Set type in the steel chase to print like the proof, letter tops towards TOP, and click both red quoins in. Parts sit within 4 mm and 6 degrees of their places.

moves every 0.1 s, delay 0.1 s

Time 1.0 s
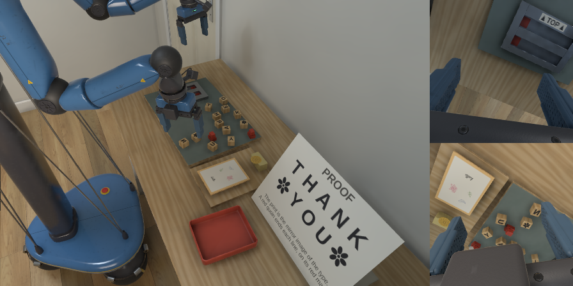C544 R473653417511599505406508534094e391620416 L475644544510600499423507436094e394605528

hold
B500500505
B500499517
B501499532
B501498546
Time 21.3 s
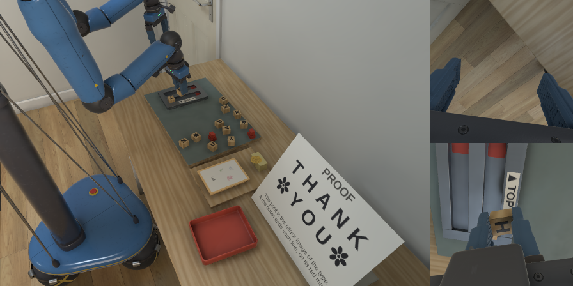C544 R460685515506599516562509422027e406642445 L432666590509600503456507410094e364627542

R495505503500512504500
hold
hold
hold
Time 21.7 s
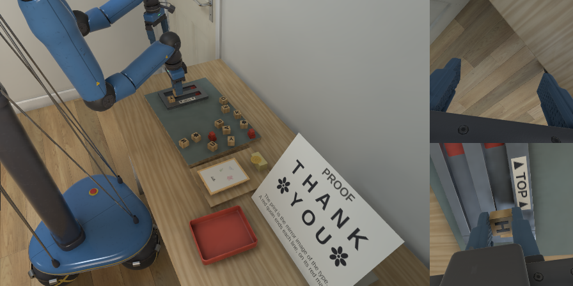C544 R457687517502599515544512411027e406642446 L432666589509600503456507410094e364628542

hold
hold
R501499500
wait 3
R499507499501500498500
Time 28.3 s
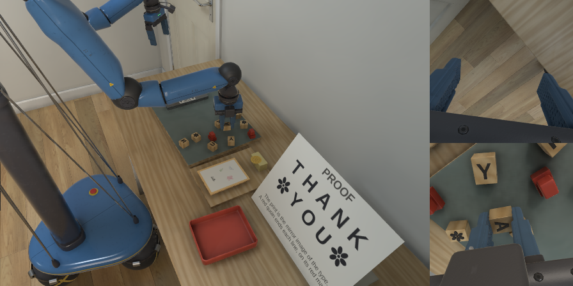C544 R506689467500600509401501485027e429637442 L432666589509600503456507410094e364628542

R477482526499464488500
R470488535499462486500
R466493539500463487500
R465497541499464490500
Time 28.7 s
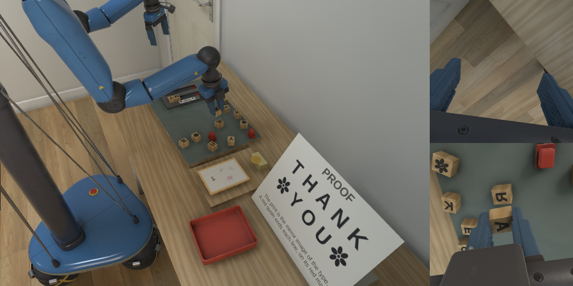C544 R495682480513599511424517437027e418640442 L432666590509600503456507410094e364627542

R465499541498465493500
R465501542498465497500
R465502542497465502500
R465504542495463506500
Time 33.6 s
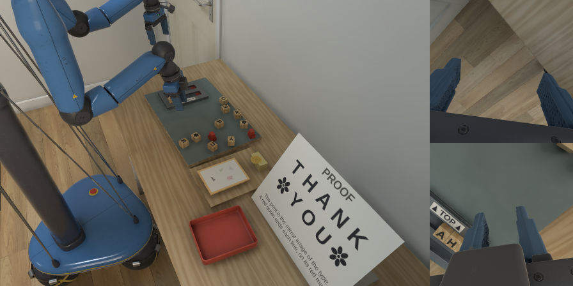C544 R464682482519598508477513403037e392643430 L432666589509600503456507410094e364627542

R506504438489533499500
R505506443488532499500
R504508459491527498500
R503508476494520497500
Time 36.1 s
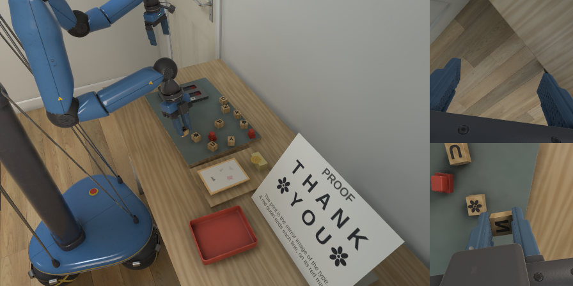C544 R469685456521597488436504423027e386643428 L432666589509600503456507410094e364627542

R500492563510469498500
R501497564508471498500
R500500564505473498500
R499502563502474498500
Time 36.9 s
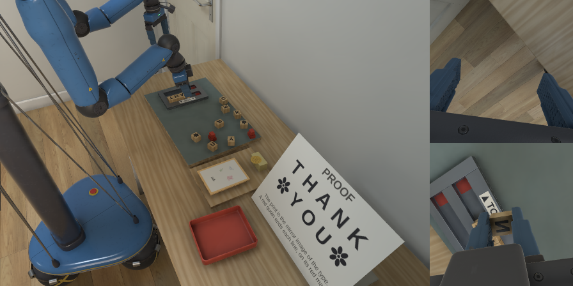C544 R468683511521596519519515403027e402643440 L432666589509600503456507410094e364628542

R500511529499479496500
R500507514500488498500
hold
hold
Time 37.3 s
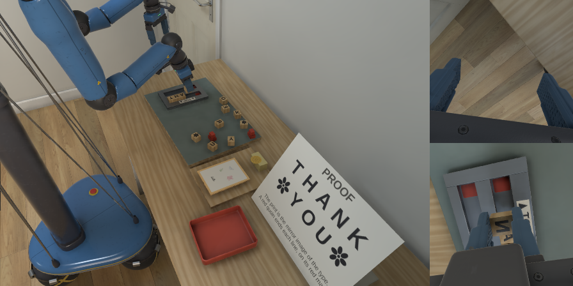C544 R468687522519595523544512411027e407642447 L432666590509600503456507410094e364628542

hold
R499508500500500498500
R499515500501500497500
R499513499
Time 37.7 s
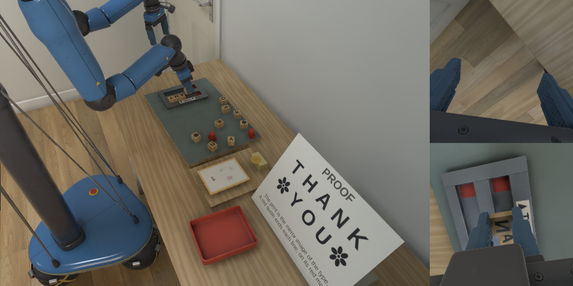C544 R468689522521595523544512411027e407642447 L432666590509600503456507410094e364627542

R499508499
R500504499
R500502498499500500500
R500502499496500498500
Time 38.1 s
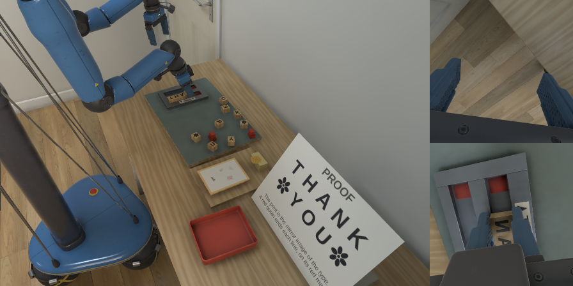C544 R468692522522595524544512411027e405642445 L432666589509600503456507410094e364627542

R499504500493500496500
R498505500492500496500
R498504500494500497500
R498502499
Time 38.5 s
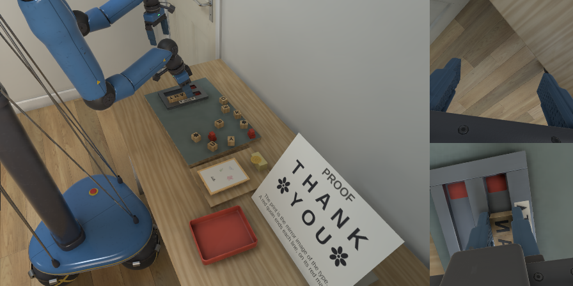C544 R468694522527595514544501410027e406642448 L432666590509600503456507410094e364628542

R498500499
R498500499
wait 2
R498500499500500501510
hold
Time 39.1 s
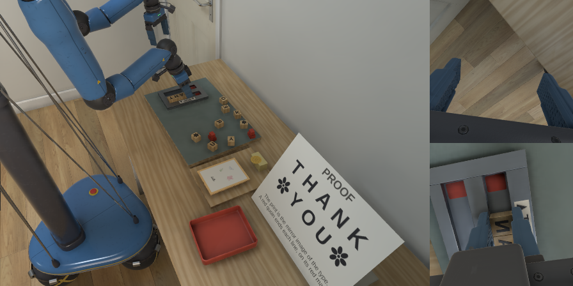C544 R467694522528595513544500410027e406642448 L432666590509600503456507410094e364627542

hold
hold
hold
hold
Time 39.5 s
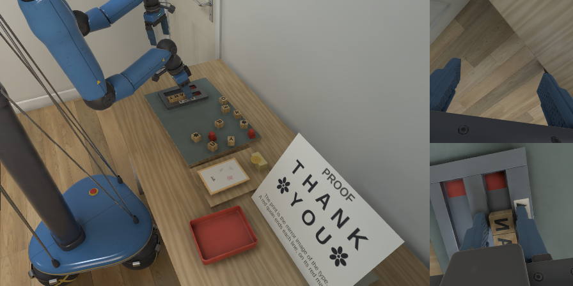C544 R467695521527595513544500410037e406642448 L432666589509600503456507410094e364628542

R500494500
R501483500
R511476494501501500500
R528475483504503500500
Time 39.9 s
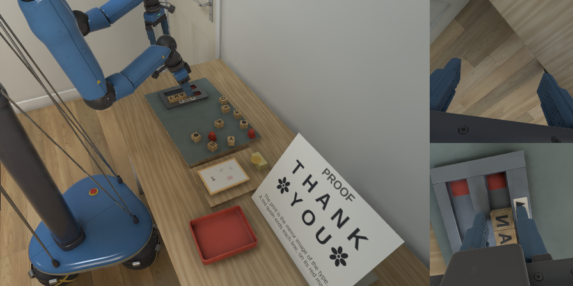C544 R468690521527595514544500410037e406642448 L432666590509600503456507410094e364628542

R542480474506505500500
R549487470505505500500
R552493469502505498500
R553497469500506497500
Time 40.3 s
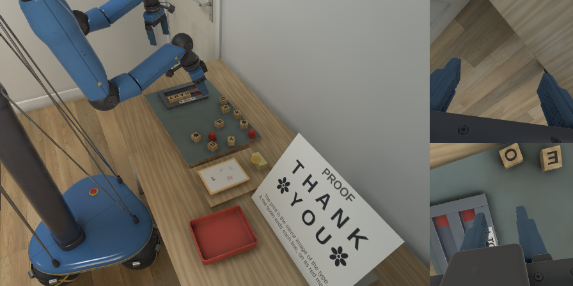C544 R487682509528594519538507408037e410641447 L432666589509600503456507410094e364628542

R553500468498506497500
R553502468496506496500
R546505472496506496500
R534508479497505497500
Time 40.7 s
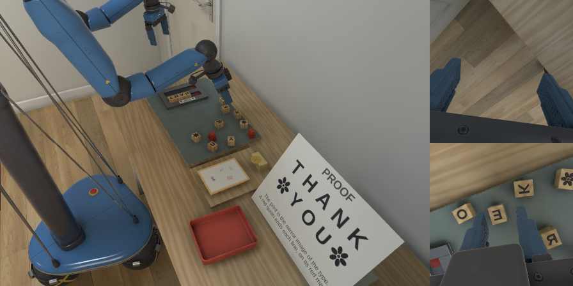C544 R510683495534593513530502405037e420639448 L432666590509600503456507410094e364628542

R520507488499504498500
R508503496
hold
R499499500499500499500
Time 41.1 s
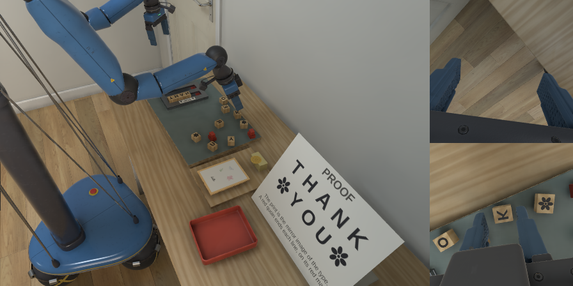C544 R518685491536593510525501403037e425637448 L432666589509600503456507410094e364628542

hold
hold
R504513501
R507526502
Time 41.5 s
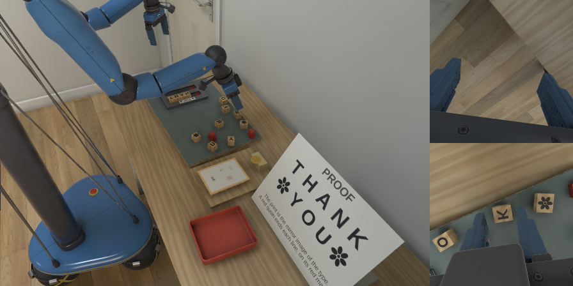C544 R518686491537592509525500403037e425637448 L432666589509600503456507410094e364628542

R505524501
R501516500
R499508500
R499502500
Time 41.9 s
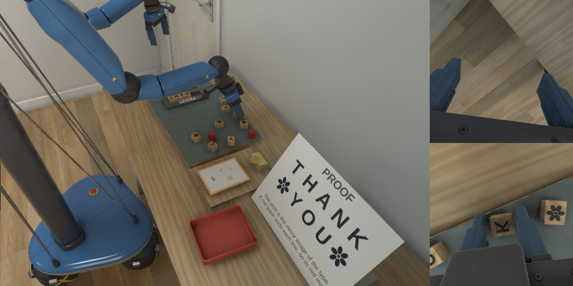C544 R519695491537593509525500403037e427637449 L432666590509600503456507410094e364628542

hold
hold
R500500500500500500463
hold
hold
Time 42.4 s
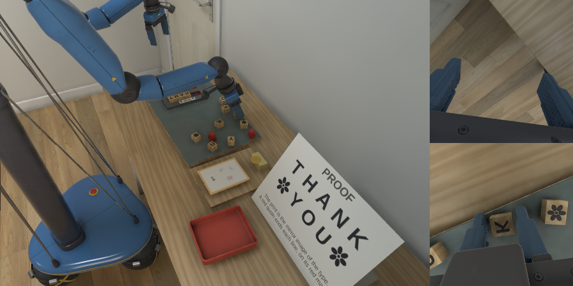C544 R519695491537592509525500403037e427637449 L432666589509600503456507410094e364628542

hold
hold
hold
R500497500
R500484500
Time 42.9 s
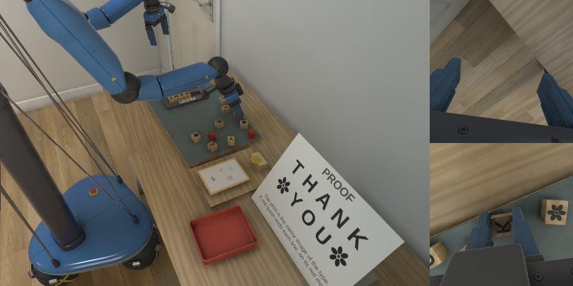C544 R519695491537592509525500403027e427637449 L432666589509600503456507410094e364628542

R497471502
R482469513502497502500
R466474524505494503500
R456484531505494503500
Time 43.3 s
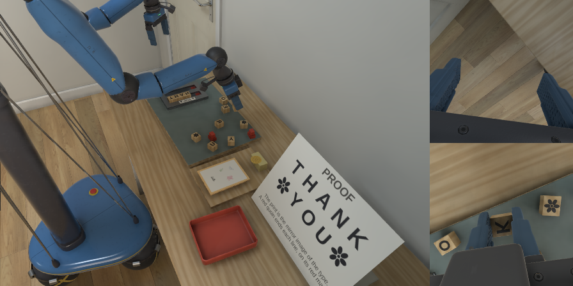C544 R516685494536593511527501404027e425637449 L432666589509600503456507410094e364627542

R452492535504494503500
R452498536504494503500
R452502536503495502500
R452506535503495501500
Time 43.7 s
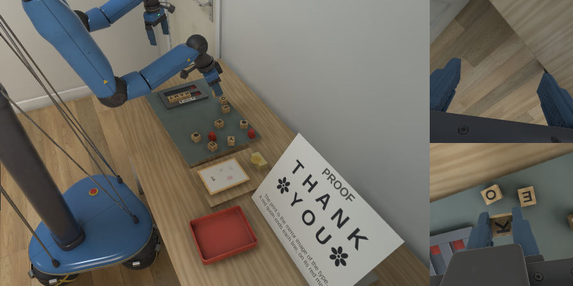C544 R496681509531593520536509407027e415640448 L432666590509600503456507410094e364627542

R455509533503495500500
R465511526502495500500
R477512517501496499500
R489508508
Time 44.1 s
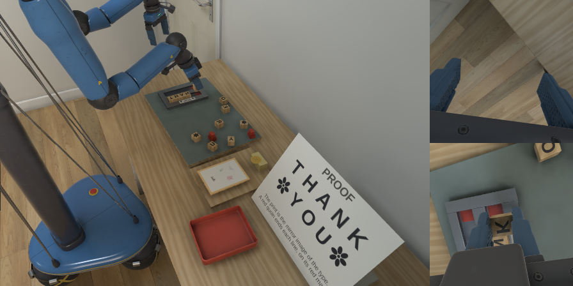C544 R477684523529592525542512410027e408641448 L432666590509600503456507410094e364627542

hold
hold
hold
R499507500501500499500
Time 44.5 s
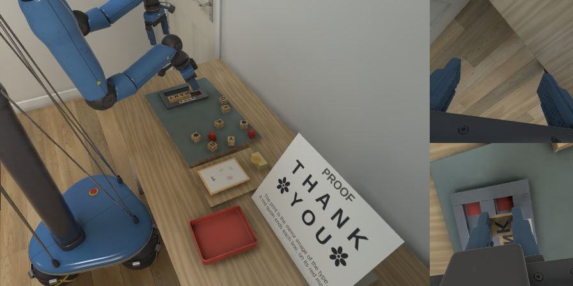C544 R474686525529592526544512411027e407642447 L432666589509600503456507410094e364627542

R498513500502500498500
R499512500501500498500
R500509500
R501505499
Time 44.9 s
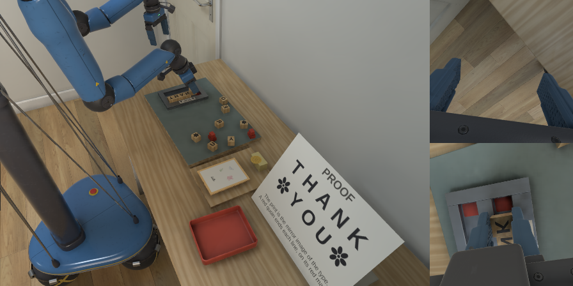C544 R474691525531591528544512411027e406642446 L432666589509600503456507410094e364628542

R500502498
R499502499496500498500
R499502500493500496500
R498504500493500496500
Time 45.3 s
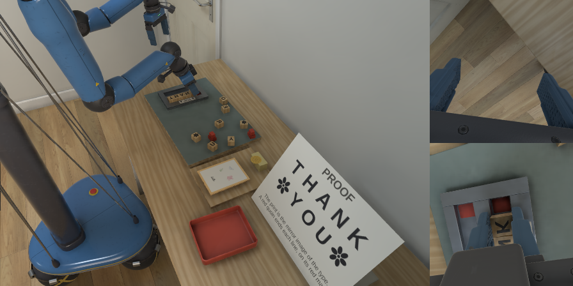C544 R474692524532591525544509411027e406642446 L432666589509600503456507410094e364627542

R498504500495500497500
R498503500497500499500
R498501499
hold
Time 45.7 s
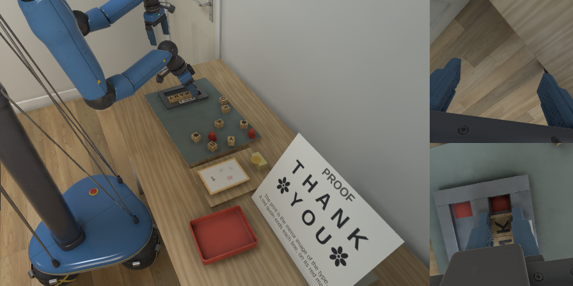C544 R473694524536591518544500410027e406642448 L432666590509600503456507410094e364628542

hold
R499500499500500500510
hold
hold
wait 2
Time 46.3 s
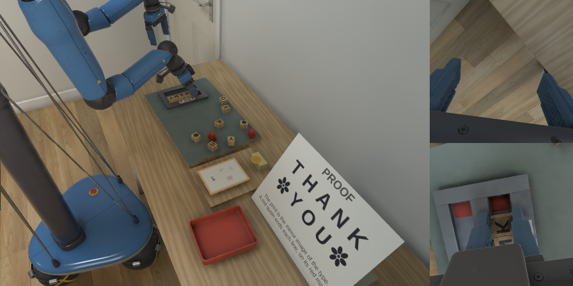C544 R473694524536591518544500410029e406642448 L432666590509600503456507410094e364628542

hold
R499498500
R500489500
R500480497500499501500
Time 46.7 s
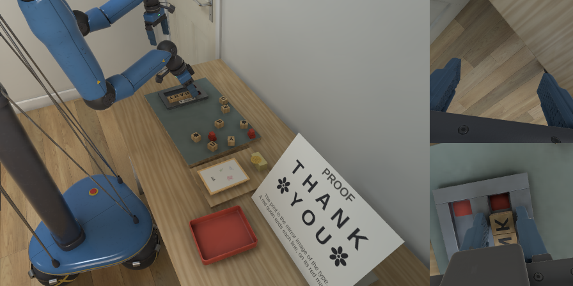C544 R472693524536591518544500410037e406642448 L432666589509600503456507410094e364628542

R502477480500496503500
R503479460500494505500
R505485449500494505500
R505491444499494503500
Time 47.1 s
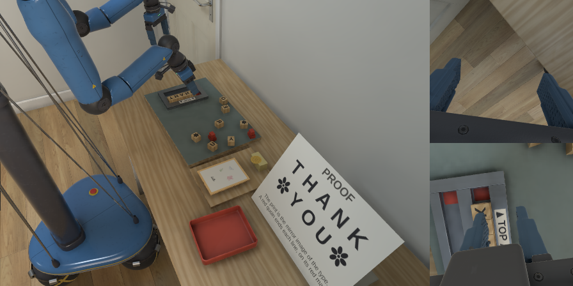C544 R474684512530593520550503413037e404643443 L432666590509600503456507410094e364628542

R505495443497495501500
R505497444496496500500
R505499443495496500500
R505501443495496500500
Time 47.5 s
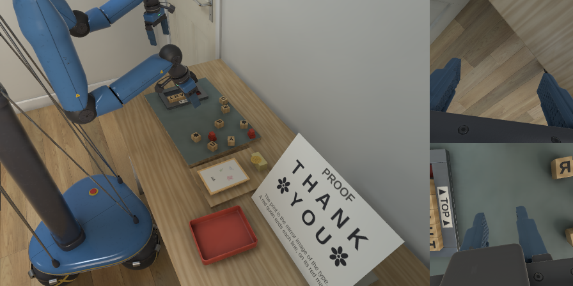C544 R476682487527594519556501417037e396643433 L432666589509600503456507410094e364627542

R506503443497495500500
R505505446499495501500
R504508457500495501500
R503509471501495501500
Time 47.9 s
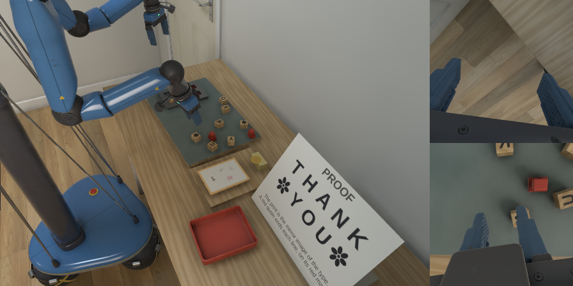C544 R478683463524595519563499422037e389643431 L432666589509600503456507410094e364627542

R501506485
hold
hold
hold
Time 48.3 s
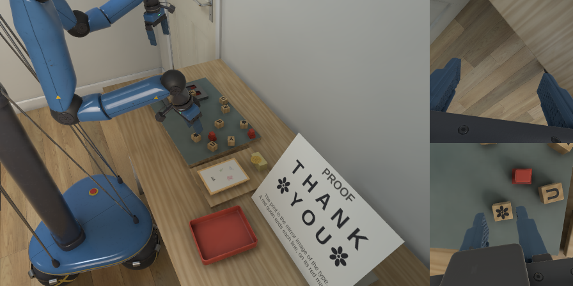C544 R478685458523595520565500424037e387643432 L432666590509600503456507410094e364628542

R503513502
R505526504499500501500
R504524503
R501517501
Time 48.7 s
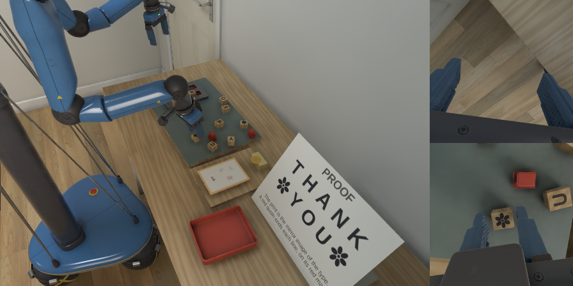C544 R479692459522596519565500424037e388643432 L432666589509600503456507410094e364628542

R500508500
hold
hold
hold
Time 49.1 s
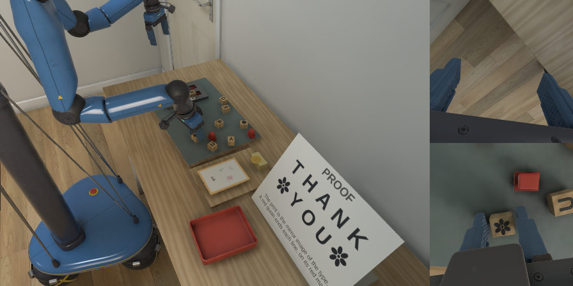C544 R480696459522596519565500424037e388643432 L432666589509600503456507410094e364628542

R500500500500500500463
hold
hold
hold
hold
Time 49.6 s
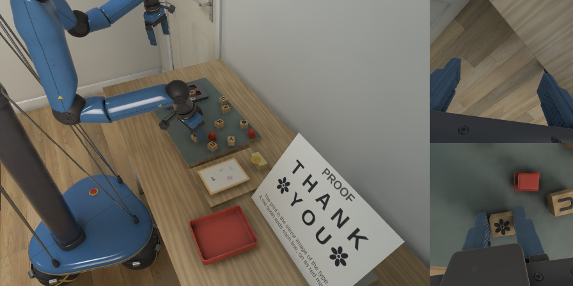C544 R480696459522596519565500424028e388643432 L432666589509600503456507410094e364628542

hold
R500497499
R500484499
R498472503500501500500
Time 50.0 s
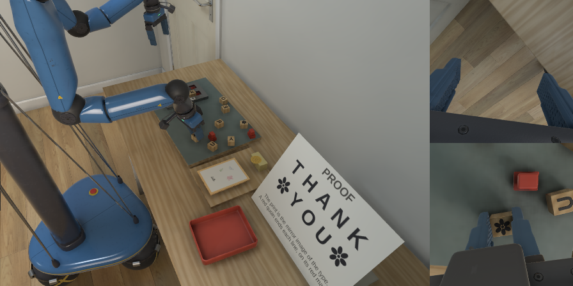C544 R479694459522596519565500424027e388643432 L432666589509600503456507410094e364628542

R491471518500503499500
R484476533500505499500
R479485542500506500500
R477492546502505501500
